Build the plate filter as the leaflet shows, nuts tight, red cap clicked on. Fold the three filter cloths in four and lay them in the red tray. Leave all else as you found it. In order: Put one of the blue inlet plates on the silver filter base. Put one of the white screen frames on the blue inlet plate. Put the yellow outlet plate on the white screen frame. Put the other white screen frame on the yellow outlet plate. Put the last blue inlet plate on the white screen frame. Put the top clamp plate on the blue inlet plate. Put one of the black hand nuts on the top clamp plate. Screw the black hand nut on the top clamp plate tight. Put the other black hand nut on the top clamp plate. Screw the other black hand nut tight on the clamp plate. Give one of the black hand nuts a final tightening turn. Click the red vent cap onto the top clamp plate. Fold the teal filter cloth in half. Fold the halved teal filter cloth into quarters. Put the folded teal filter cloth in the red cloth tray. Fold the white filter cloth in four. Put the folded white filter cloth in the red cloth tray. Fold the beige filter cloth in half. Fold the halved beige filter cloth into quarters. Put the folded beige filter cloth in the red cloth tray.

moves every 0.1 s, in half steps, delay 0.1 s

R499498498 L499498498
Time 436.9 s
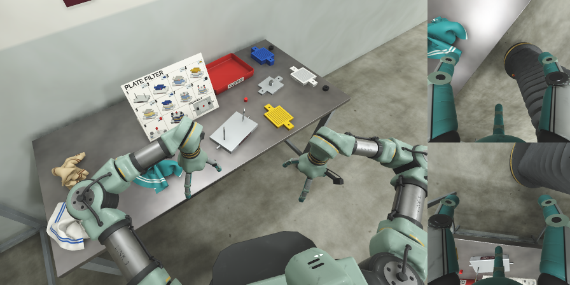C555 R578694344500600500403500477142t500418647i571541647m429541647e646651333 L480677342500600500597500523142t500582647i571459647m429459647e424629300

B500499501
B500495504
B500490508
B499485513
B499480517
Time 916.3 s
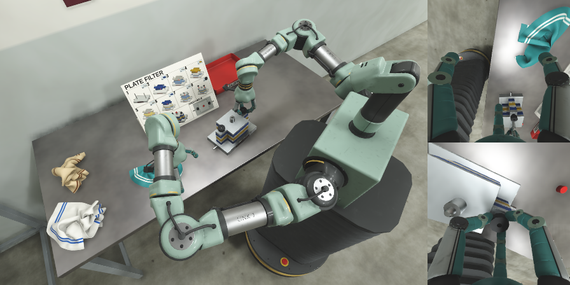C555 R529699436501600500579499562025t500480645i520510646m486514645e588629473 L463678347500600500404500529142t500582647i571459647m429459647e480634281

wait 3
Rt501529482i457487469m527465470
hold
hold
Rt501529482i458487469m526464470
Rt501529482
Rt501520490i470488482m524476480
Rt500505498i492497497m505493497
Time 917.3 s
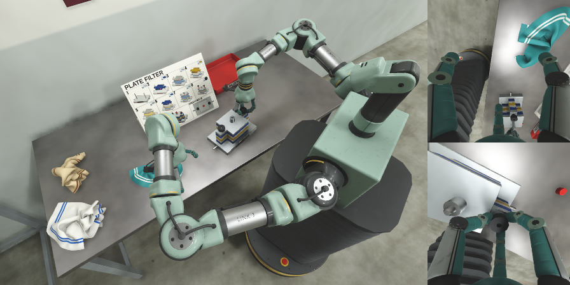C555 R529699436500600500577499564025t500480646i518512646m486513646e588629473 L463678347500600500404500529142t500582647i571459647m429459647e480634280

R502498499t500499500i501500500m499501500
Rt500498500i502501500m498501500
Rt500497500i502502500m497501500
Rt500495500i504503500m494501500
Rt500492500i506504500m490501500
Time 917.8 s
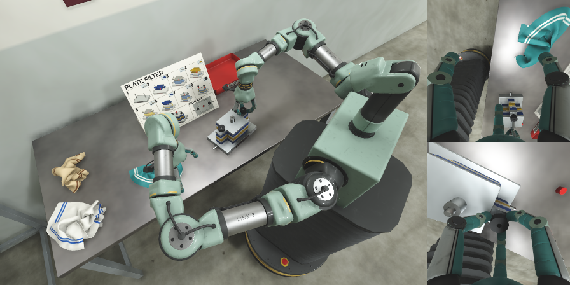C555 R529699436501600500578499563034t500475646i522513647m482516646e588629473 L463678347500600500404500529142t500582647i571459647m429459647e480634280

Rt500494501i505503500m490500501
Rm494500501
hold
R504492500i501500500
R503476501500502500500
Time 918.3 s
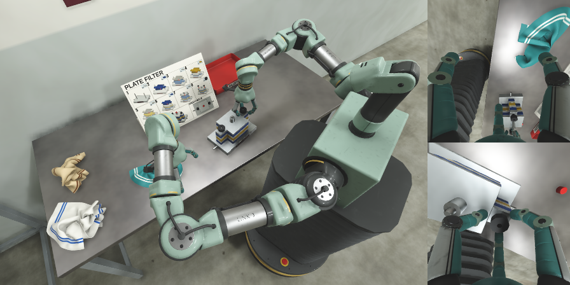C555 R529699436501600500578499563046t500469647i527516647m473516647e588629473 L463678347500600500404500529142t500582647i571459647m429459647e480634280

R503460503500504500500m500499500
R502448506499506503500
R506448517499506503500
R513458546
R520472576
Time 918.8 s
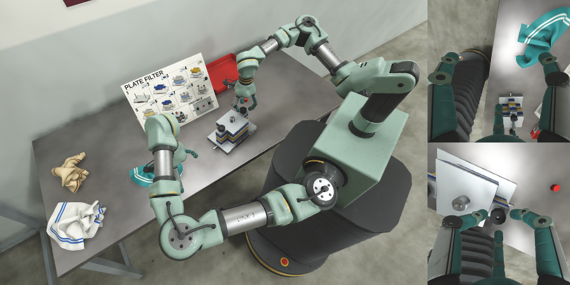C555 R529691438500600500579500561046t500469647i527516647m473515647e590624473 L463678347500600500404500529142t500582647i571459647m429459647e480634280

R526484603
R529494615
R527506616
R523520611
R521538605
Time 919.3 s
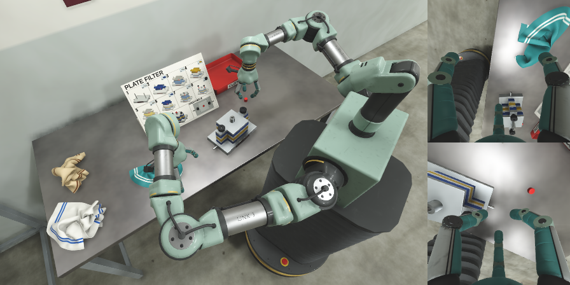C555 R533690459500600499580501560046t500469647i527516647m473515647e602624478 L463678347500600500404500529142t500582647i571459647m429459647e480634280

R519554602
R518566594
R517574583
R513580568
R512582553
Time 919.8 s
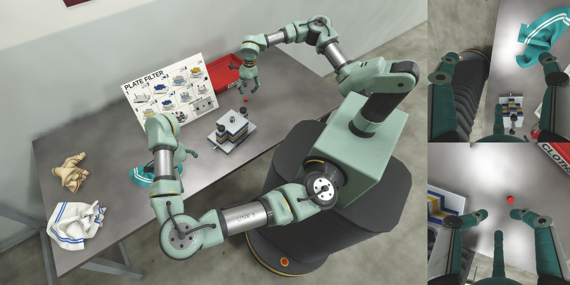C555 R536703477500600499580501560046t500469647i527516647m473515647e606632482 L463678347500600500404500529142t500582647i571459647m429459647e480634280

R509580540
R506574528
R505562518
R505546509
R503526503
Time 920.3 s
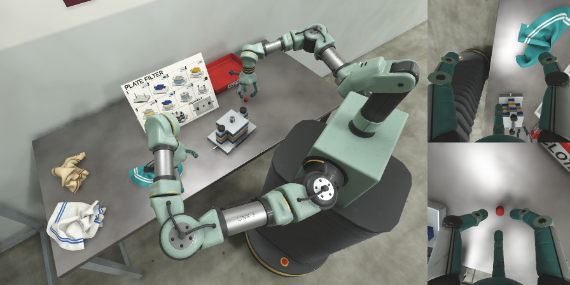C555 R537717483500600500580500560046t500469647i527516647m473515647e606641483 L463678347500600500404500529142t500582647i571459647m429459647e480634280

hold
hold
R502500499
hold
hold
hold
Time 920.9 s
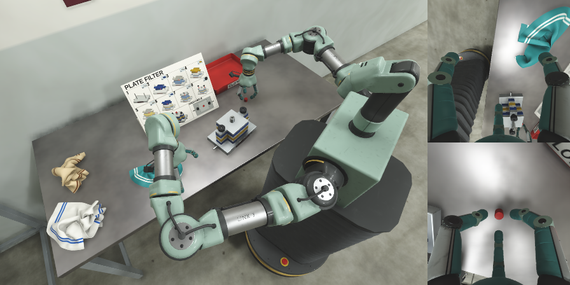C555 R537719483500600500580500560046t500469647i527516647m473515647e606642483 L463678347500600500404500529142t500582647i571459647m429459647e480634280

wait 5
R504510500t500506500i495497500m505497500
R504524500500498500500
R504538500
R503542501t500507498i491495497m509495497
R502530499500498500500t500500499i499499500m501500500
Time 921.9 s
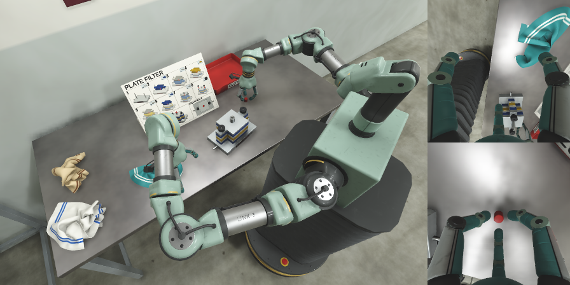C555 R537723483500600500579500561035t500475647i522513647m478513647e606644483 L463678347500600500404500529142t500582647i571459647m429459647e480634280

Rt500499500
Rm497502501
hold
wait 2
Rt500505500i495497500m504497500
hold
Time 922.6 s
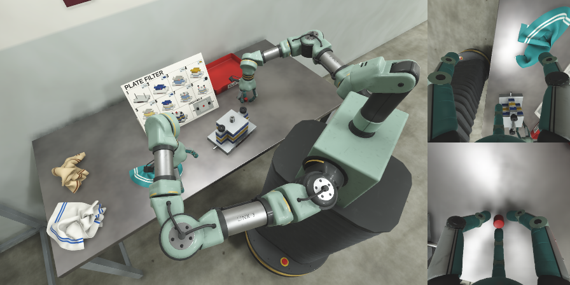C555 R537726483500600500579500562034t500475647i521512647m479513647e605646483 L463678347500600500404500529142t500582647i571459647m429459647e480634280

Rt500505500m504497500
Rt500505500i495497500m505497500
Rt500505500i495497500m505498500
Rt500505500i495497500m505498500
Rt500505500i495497500m505497500
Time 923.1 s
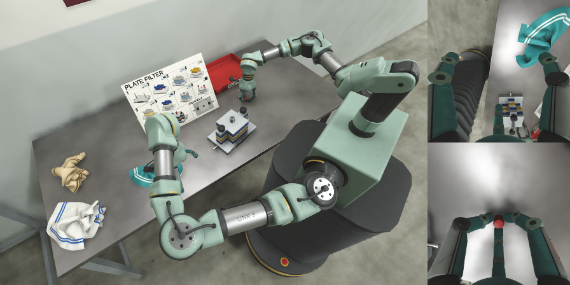C555 R537726483500600500579500562019t500483647i515508647m484509647e605646483 L463678347500600500404500529142t500582647i571459647m429459647e480634280

Rt500504498i493496497m506496497
Rt500513493i482490489m517490489
Rt500520487i473485479m527485480
Rt500522487i472484478m528484479
hold
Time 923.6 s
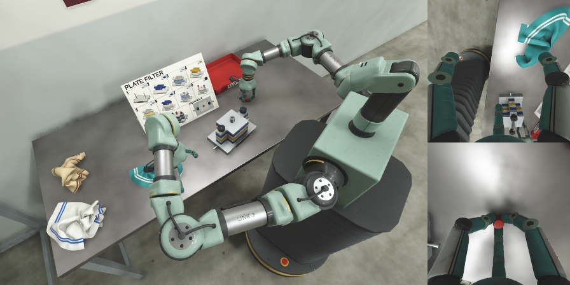C555 R537726483500600500579500562013t500486646i512507646m487508646e605646483 L463678347500600500404500529142t500582647i571459647m429459647e480634280

Rm526484480
hold
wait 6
R502486499
R503472497
R502450495
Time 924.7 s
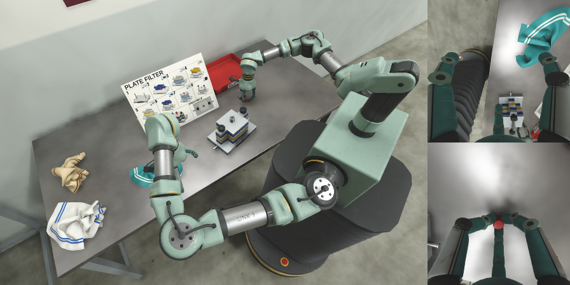C555 R537725483500600500579500562013t500486646i512507646m487508646e605646483 L463678347500600500404500529142t500582647i571459647m429459647e480634280

R501432491
R501414485
R498404477
R497398469
R494398462
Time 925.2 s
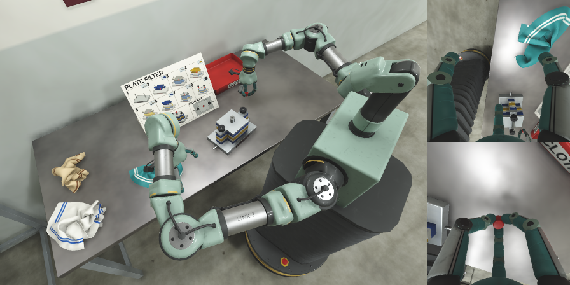C555 R537712480500600500579500562013t500486646i512507646m487508646e606638483 L463678347500600500404500529142t500582647i571459647m429459647e480634280

R492402452i474483479
R490408446t500515492i480486486m520487487
R488416440t500514492i482487487m518488488
R485424437
R481432428t500515492
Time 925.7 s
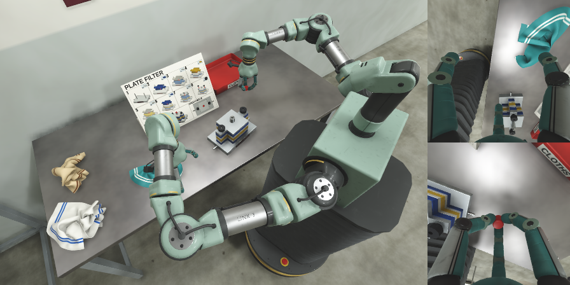C555 R534692470500600500579500562013t500485646i512506646m487507646e604626480 L463678347500600500404500529142t500582647i571459647m429459647e480634280

R478436421
R473442412
R471450406
R470462404
R468476405
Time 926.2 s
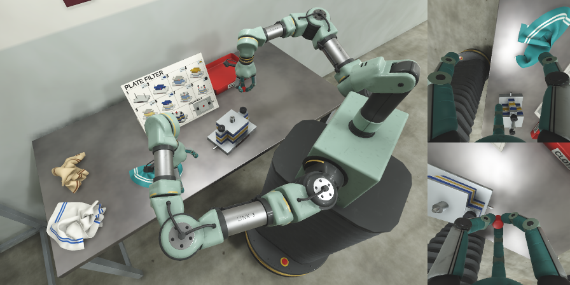C555 R529682453500600500579500562013t500485646i512506646m487507646e596619474 L463678347500600500404500529142t500582647i571459647m429459647e480634280

R466486406
R464494407500500500500
R463500407
R463504407
R464508415
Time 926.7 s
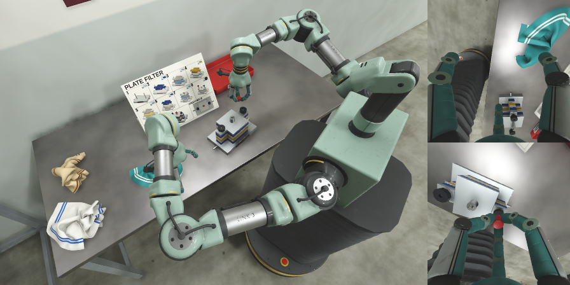C555 R521681435500600500579500562013t500485646i512506646m487507646e584617466 L463678347500600500404500529142t500582647i571459647m429459647e480634280

R468510427
R474508442
R481506456
R491504471
hold
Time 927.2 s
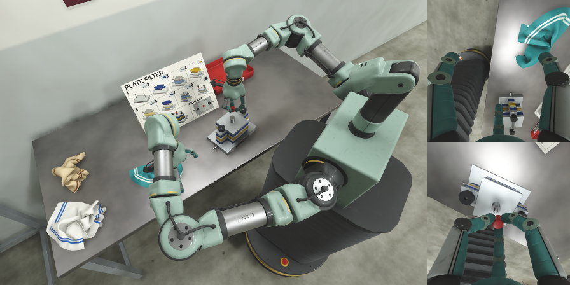C555 R516682424500600500579500562013t500485646i512506646m487507646e576618461 L463678347500600500404500529142t500582647i571459647m429459647e480634281

hold
hold
R503498501
Rt500516492m517488488
hold
hold
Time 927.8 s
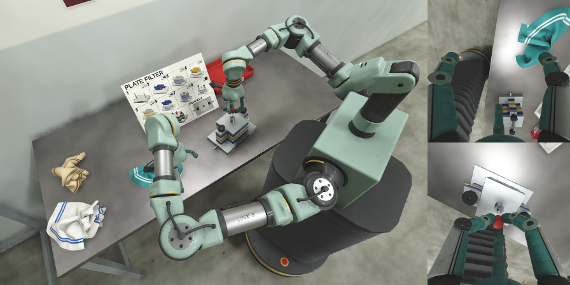C555 R515683423500600500579500562013t500485646i512506646m487507646e575619460 L463678347500600500404500529142t500582647i571459647m429459647e480634281

hold
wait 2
R504506500
R504514500
R505522502
R503524503
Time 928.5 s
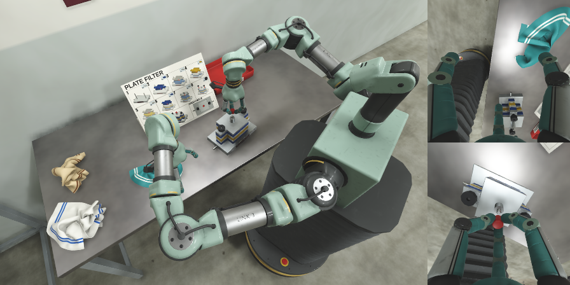C555 R515685423500600500579500561013t500485646i512506646m487506646e575620460 L463678347500600500404500529142t500582647i571459647m429459647e480634280

R503524503
R503524503
hold
R504510500500498500500
hold
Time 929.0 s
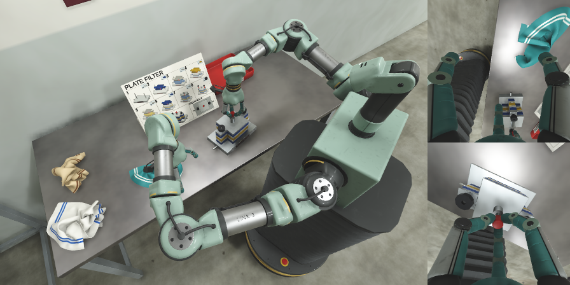C555 R515689423500600500579500562013t500485646i512506646m487506646e575623461 L463678347500600500404500529142t500582647i571459647m429459647e480634280

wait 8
R503498501
R503500501
R503502501
R503504501
hold
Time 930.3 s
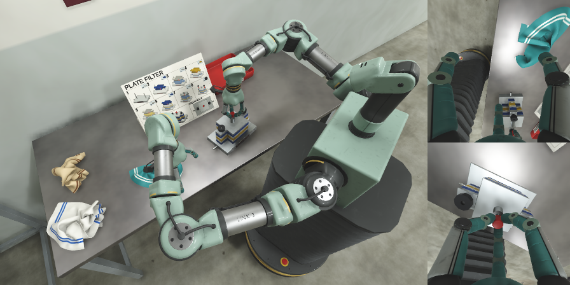C555 R515690423500600500578500562013t500485646i512506646m487506646e574623461 L463678347500600500404500529142t500582647i571459647m429459647e480634280

R504504499
R504504499
R504504499501502502500
R503504501t500517491i483488488m517488489
R503504501
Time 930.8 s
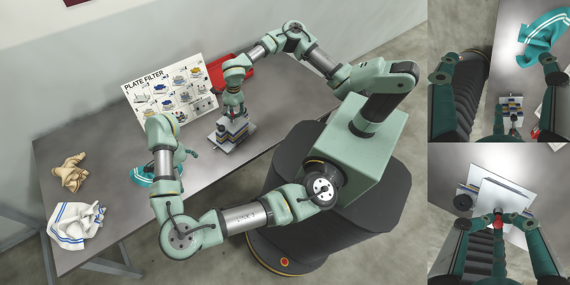C555 R515691423500600500579500562013t500485646i512506646m487506646e574624461 L463678347500600500404500529142t500582647i571459647m429459647e480634281

R503504501500500500500
hold
R503504501
hold
R504504499
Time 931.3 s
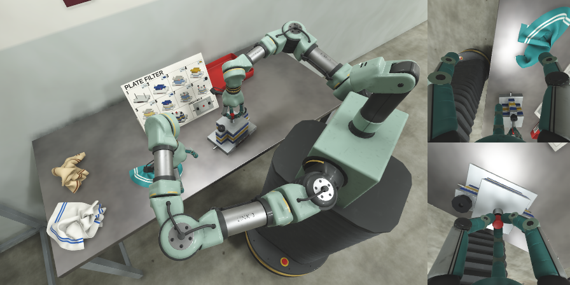C555 R515692423500600500579500562013t500485646i512506646m487506646e574624461 L463678347500600500404500529142t500582647i571459647m429459647e480634280

R504504499
R504504499
R503504501
hold
Rt500519490i480486486m520487487
